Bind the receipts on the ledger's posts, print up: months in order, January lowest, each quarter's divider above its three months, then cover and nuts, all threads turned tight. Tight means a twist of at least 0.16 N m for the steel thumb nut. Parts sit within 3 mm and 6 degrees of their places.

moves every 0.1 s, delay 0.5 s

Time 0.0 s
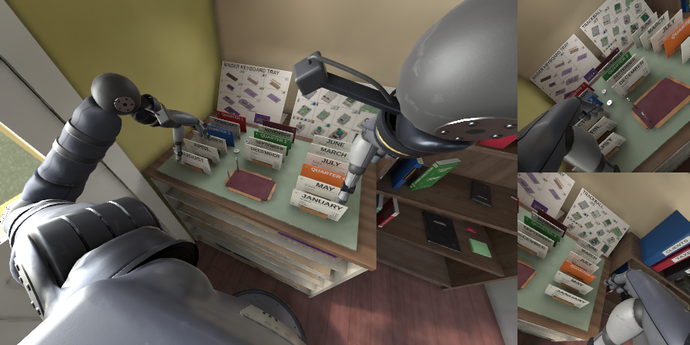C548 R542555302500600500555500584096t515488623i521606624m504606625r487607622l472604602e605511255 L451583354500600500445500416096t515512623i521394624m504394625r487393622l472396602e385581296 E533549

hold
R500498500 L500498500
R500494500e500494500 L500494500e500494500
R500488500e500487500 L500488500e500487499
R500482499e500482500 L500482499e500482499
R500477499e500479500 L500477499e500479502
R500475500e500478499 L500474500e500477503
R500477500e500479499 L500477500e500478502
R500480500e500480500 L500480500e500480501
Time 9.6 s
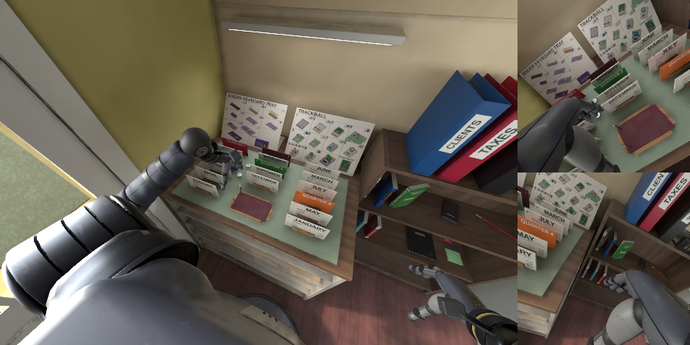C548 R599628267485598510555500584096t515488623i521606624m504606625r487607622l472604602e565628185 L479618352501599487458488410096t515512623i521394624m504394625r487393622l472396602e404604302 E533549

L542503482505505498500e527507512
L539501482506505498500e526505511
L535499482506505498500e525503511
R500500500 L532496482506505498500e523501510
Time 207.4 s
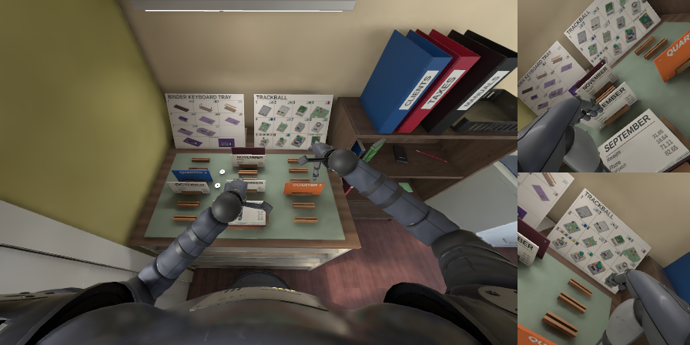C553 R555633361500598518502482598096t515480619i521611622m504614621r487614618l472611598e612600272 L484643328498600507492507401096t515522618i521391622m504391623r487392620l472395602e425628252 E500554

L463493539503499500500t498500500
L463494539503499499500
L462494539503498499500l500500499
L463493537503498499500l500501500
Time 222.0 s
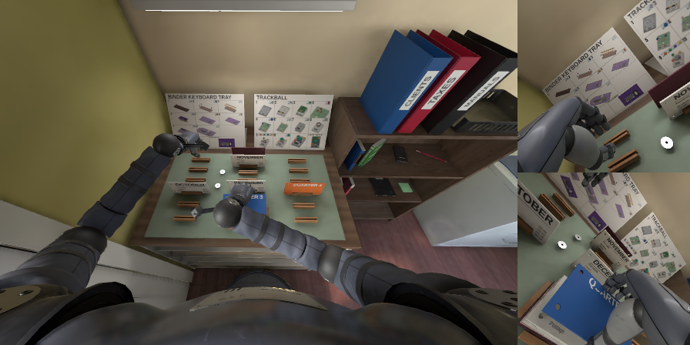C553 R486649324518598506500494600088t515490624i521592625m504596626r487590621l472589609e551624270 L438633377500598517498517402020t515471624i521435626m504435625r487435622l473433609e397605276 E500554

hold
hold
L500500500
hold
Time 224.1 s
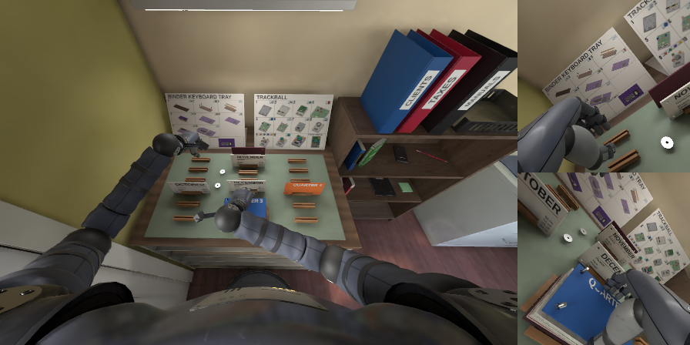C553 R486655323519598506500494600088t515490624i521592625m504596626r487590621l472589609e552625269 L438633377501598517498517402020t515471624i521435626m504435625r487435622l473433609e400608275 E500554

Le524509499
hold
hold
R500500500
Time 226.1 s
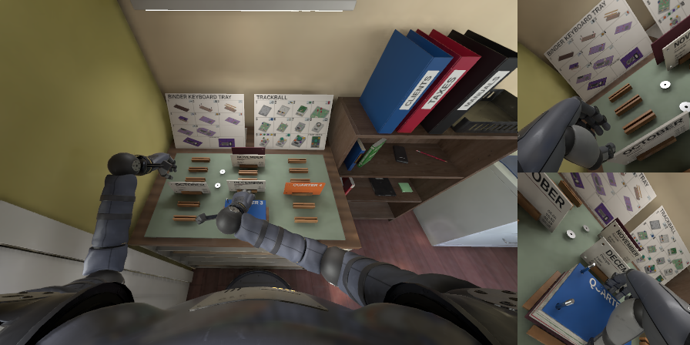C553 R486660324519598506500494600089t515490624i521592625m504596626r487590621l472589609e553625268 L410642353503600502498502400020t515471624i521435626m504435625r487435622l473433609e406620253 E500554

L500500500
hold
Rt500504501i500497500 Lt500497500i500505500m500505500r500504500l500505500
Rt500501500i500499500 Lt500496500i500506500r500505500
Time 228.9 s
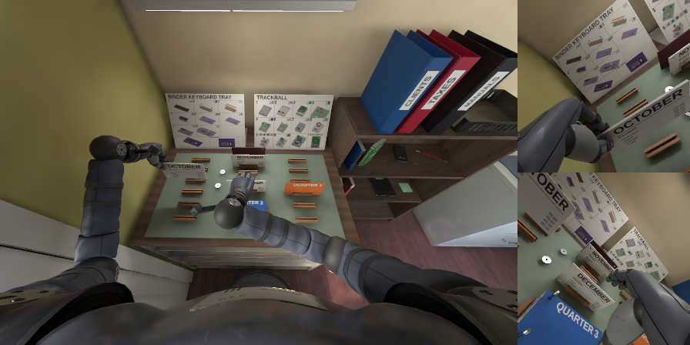C553 R487638330516596523498477597096t515481619i521612620m504613622r487613617l472611598e555622275 L411627358503600497498497400000t515462624i522448626m504448625r487453622l473451610e404615265 E500554

R503490517518498503500e512495508 L553499506492500500500
R503490518518499503500e509495507 L554500504491500500500e529489522
R502491518517499503500 L554500504491500500500e520482522
R502492520517498503500 L552500503492500500500e513478522
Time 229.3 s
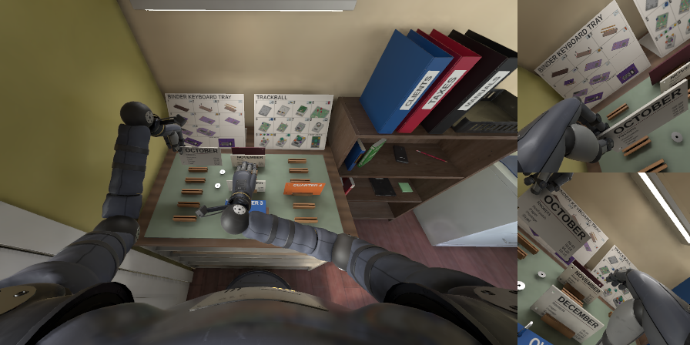C553 R488633338512587549498451587096t515481619i521612620m504613622r487613617l472611598e560622276 L428622370503598482498482402000t515462624i522448626m504448625r487453622l473451610e413608286 E500554

R503493522518498503500 L548500502492500500500e512477521
R503497528516499502500 L536500502494500499500e509481517
R502502532513499502500 L523500502496500499500e505486511
R500505528508499501500 L510500500e502493505
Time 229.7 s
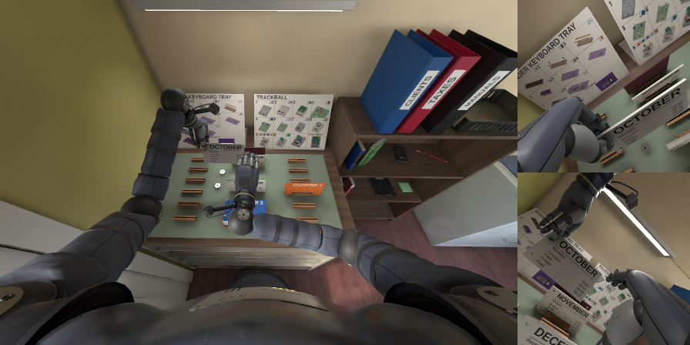C553 R489628347507570571499429571096t515481619i521612620m504613622r487613617l472611598e565620279 L452621373503595468498468405000t515462624i522448626m504448625r487453622l473451610e426603298 E500554

R499506519 L502500500t502485495
R500503508
hold
hold
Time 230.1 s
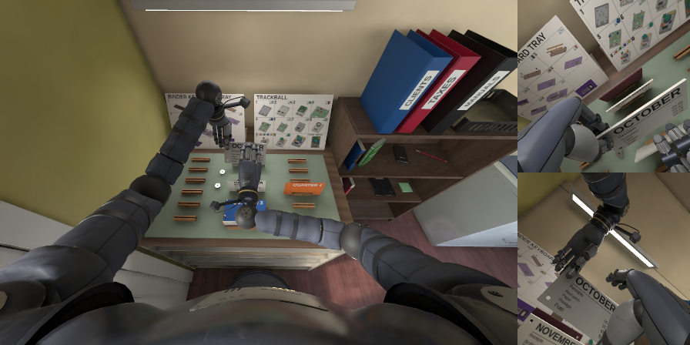C553 R490624358503550586500413550096t515481619i521612620m504613622r487613617l472611598e567617283 L472620374502590457498458409000t515462624i522448626m504448625r487453622l473451610e432594307 E500554

R501500500
R500501501500500501500t500505502i500496502m500495502r500498502l500496503
R500502505499499503500t500512505i500489505m500487503r500490504l500490507
R501504508498499505500r500489504
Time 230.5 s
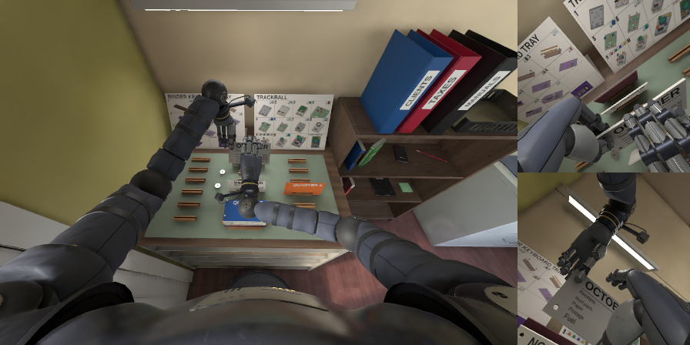C553 R490626367502544590500410544096t515481619i521612620m504613622r487613617l472611598e565615286 L475621374503590456498456410000t516462624i522448626m504448625r487453622l473451610e433592308 E500554

R502503508498499504500t500509503i500490503m500490502r500489502l500491505
R501502505498499503500t500506501i500492501m500493501r500489501l500493504
Rt500505500i500494500m500494500r500495500l500498501
Rt500503500i500495500m500495500r500495500l500498501
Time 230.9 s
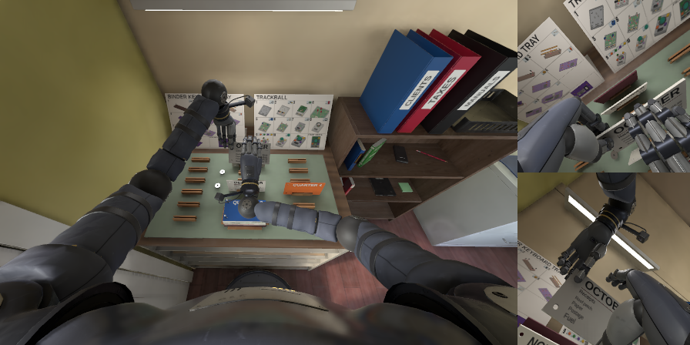C553 R490626367501544590501410544096t515482620i521612621m504613622r487613618l472610598e565615286 L475621374503590456498456410000t516462624i522448626m504448625r487453622l473451610e432592308 E500554

Rt500504501i500499500m501500500r501500500l500497501
R500500500m500501500r500499500
Rt499504501l500498501
Rr500499500
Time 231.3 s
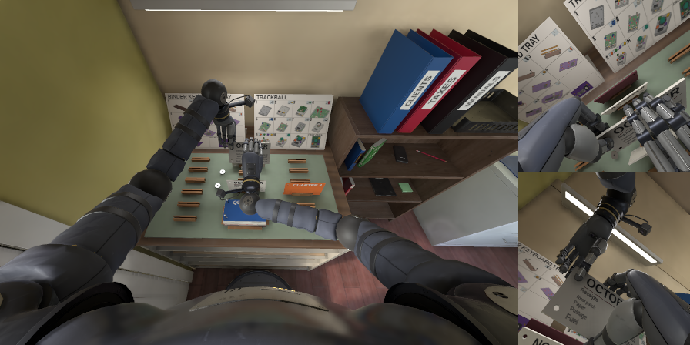C553 R490628370497547588506412547089t515494624i521598625m504598625r487599622l472598606e565615287 L475621374503590456498456410000t516462624i522448626m504448625r487453622l473451610e432592308 E500554

Lt501489496i499508497m501503498
Lt500496499i500503499m500501500
L500499500t500501500i500499500m500499500r500499500l500499500e496497501
Lt500502500i500498500m500498500r500497500l500497500e496496501
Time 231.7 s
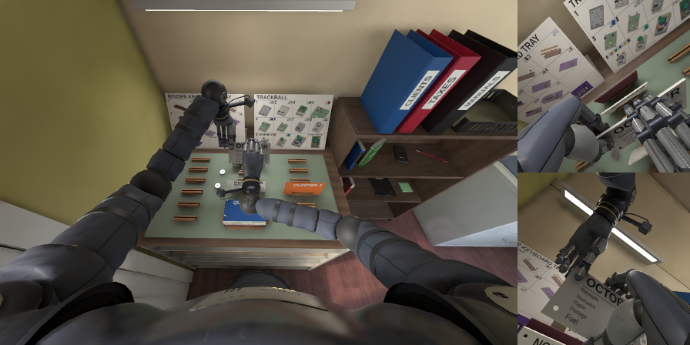C553 R490628370497547588506412547086t515495624i521597625m504596625r488597621l472594607e565615287 L475621374503590456498456410000t516462624i522448626m504448625r487453622l473451610e433592308 E500554

Lt500503500i500497500m500497500r500496500l500496500
Lt500504500i500496500m500496500r500495500l500495500
Lt500509500i499487500m500490500r500486500l500486500
Lt500505500i499489500r500488500
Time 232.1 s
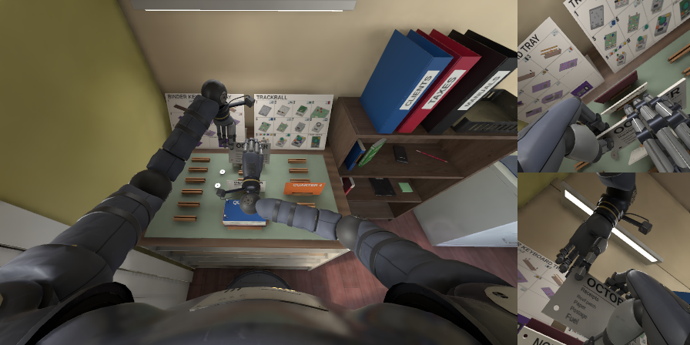C553 R490628370497547588506412547087t515495624i521597625m504597625r488597621l472594608e565615287 L475621374503590456498456410000t516463625i522448626m504448625r487453622l473451610e432592308 E500554

Li499494499
Lr500495500l500496500
hold
hold
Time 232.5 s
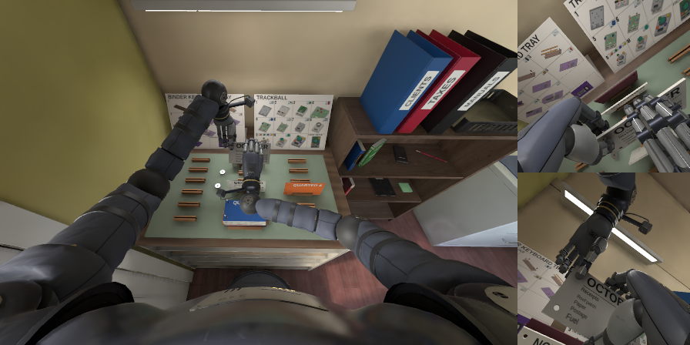C553 R490628370497547588506412547086t515495624i521597625m504597625r488597621l472594608e565615287 L475621374503590456498456410007t516466625i522445626m504444626r487450622l473447609e432591309 E500554

hold
hold
L500498500e496496502
L500493503e493489506
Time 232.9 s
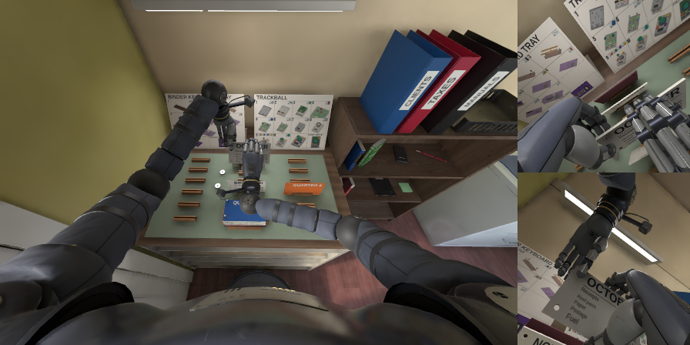C553 R490628370497547588506412547086t515495624i521597625m504597625r488597621l472594608e565615287 L475621374503590456498456410021t516471625i521436625m504436626r487437622l473435610e432591309 E500554

R500500499 L498488506501500500500e492485508
R500501496497500500500 L490485509504500500500e488488504
R499502492494500500500 L481487510509500500500
R498504486489500499500t501503501 L473499504513500501500
R497507481484500499500 L467513498516500501500
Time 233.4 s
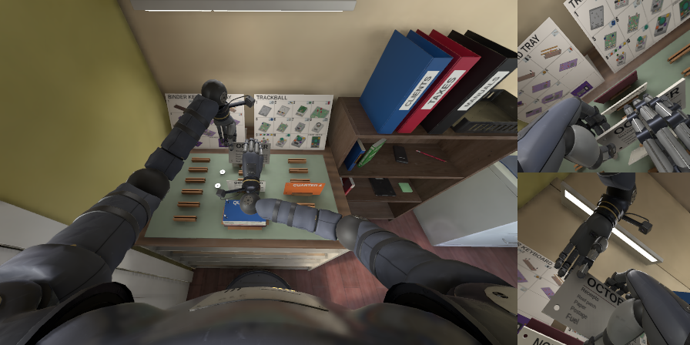C553 R490628370497547588506412547086t515495624i521597625m504597625r488597621l472594608e565615287 L475621374503590456498456410021t516471625i521436625m504436626r487435622l473434610e431591309 E500554

R497507479482500499500 L465519496517500500500
R497507478481499499500e502503495 L465520495517500500500e468525465
R497507479481499499500e500502498 L466520496517500501500
R498508480481500499500e497502497 L467521496517500501500
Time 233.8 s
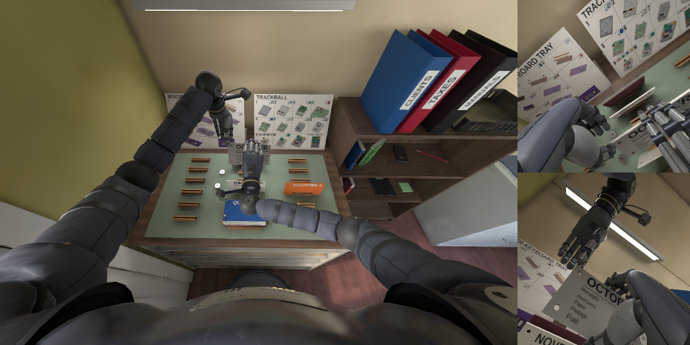C553 R490629368497551586506414551086t515495624i521597625m504597625r488597621l472594608e565615286 L470615378502593462498462407021t516471625i521436625m504436626r487435622l473434610e425586310 E500554

R498509480481500499500e495502497 L468520496516500501500
R498508480481500499500 L470518496514500501500
R497508480481500499500 L478513497511500500500
R497508480481500499500 L486508499507500500500
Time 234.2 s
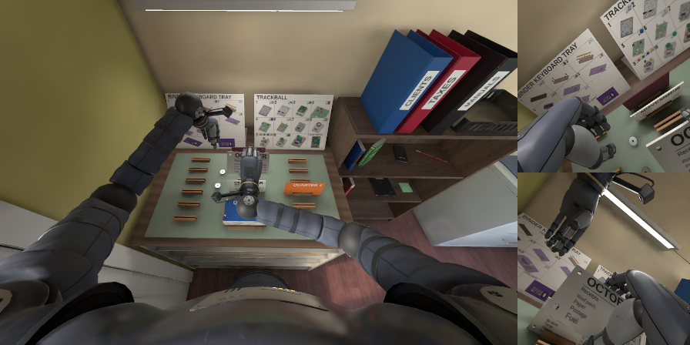C553 R489632359497571570504430571087t516495625i521597625m504597625r488597621l472594608e567617283 L456622378502599486498487401021t516471625i521436625m504436626r487435622l473434610e410596298 E500554

R498509480481500499500t499503500 L494504500503500500500
R498511480481500499500 L499502500
R498514476482500499500e492503496
R498518474485500499500e495504493
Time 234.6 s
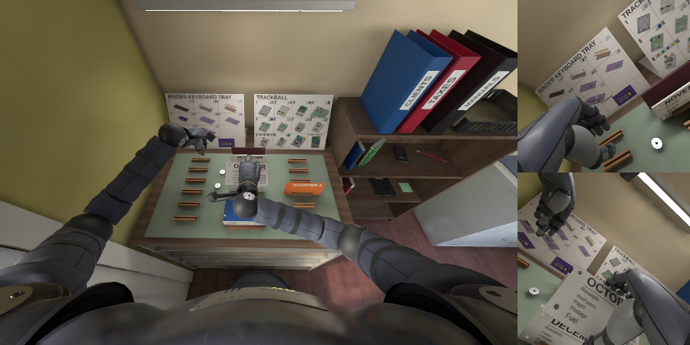C553 R488637349498589546503454589087t516495625i521597625m504597625r488597621l472594608e565618281 L441631377500599511498511401021t516471625i521436625m504436626r487435622l473434610e398602281 E500554

R498518477491500500500e498505491
R499514484496500500500e501505491
R501508492
hold
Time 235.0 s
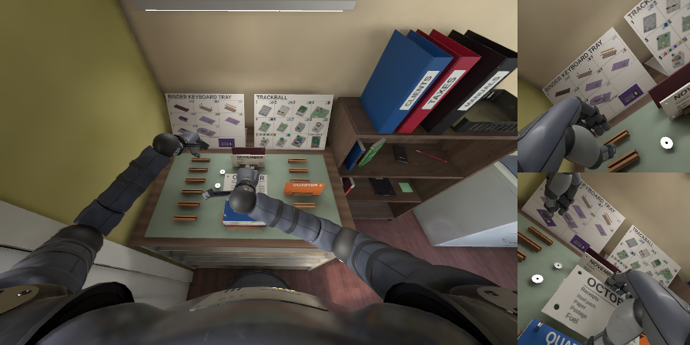C553 R487642339499598519503481598087t515495624i521597625m504597625r488597621l472594608e561620279 L438633377501599517498517402021t516471625i521436625m504436626r487435622l473434610e395603277 E500554

hold
hold
hold
R499499491499500499500
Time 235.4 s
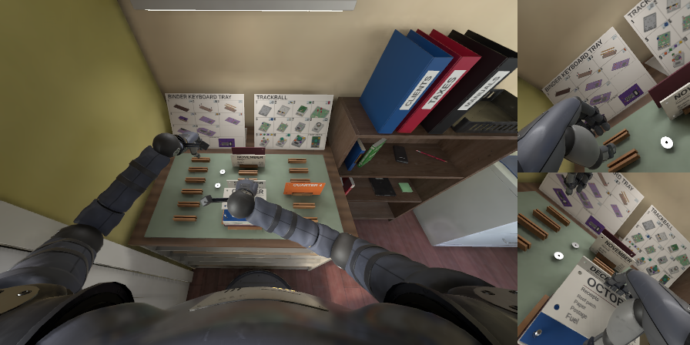C553 R486649329500600504503496600086t515495624i521597625m504597625r488597621l472594608e560622276 L438633377501599517498517401021t516471625i521436625m504436626r487435622l473434610e395603277 E500554

R499498482498500498500
R499500485
R499503493499500499500
R500505498
R500507500
